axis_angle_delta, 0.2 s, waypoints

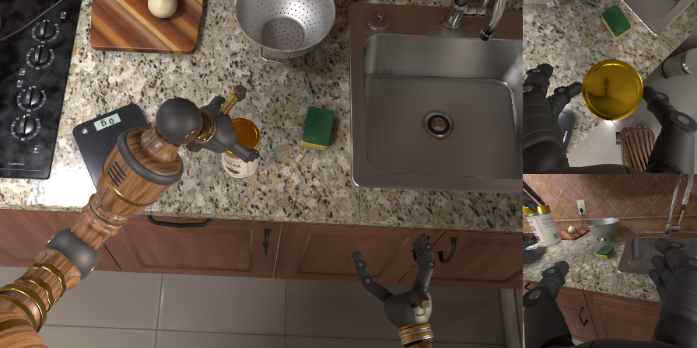R 727 -16 175, 50 87 0, 87 -50 0, 110, tips 0 -65 145, 23 63 147, 0 63 146, -23 63 147. L 651 346 250, 51 -2 -86, -6 -100 0, 77, tips 0 52 145, 23 -78 145, 0 -43 146, -23 -78 145. Camera 283 -82 1379, 28 27 -92, 73 -68 2

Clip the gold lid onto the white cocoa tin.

right position: 0.0 0.0 0.0; thumb: 0.0 0.0 0.0; index: 0.0 0.0 0.0; middle: 0.0 0.0 0.0; ring: 0.0 0.0 0.0
left position: -3.6 4.8 -1.1; rotation: -0.02 0.04 1.00 12.8; gripper: 6.2; thumb: 0.0 -2.7 -0.3; index: 0.0 0.0 0.0; middle: 0.0 4.0 -1.0; ring: 0.0 0.0 0.0
